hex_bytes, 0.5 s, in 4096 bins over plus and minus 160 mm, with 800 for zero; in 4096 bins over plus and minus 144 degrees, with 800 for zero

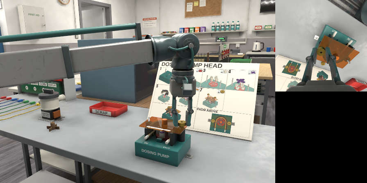R 131 244 637, 0 100 0, -100 0 2, 25. Base. Camera 1241, -1 23 97, 100 3 0

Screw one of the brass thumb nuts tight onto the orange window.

8018018047FF801A86947800800800
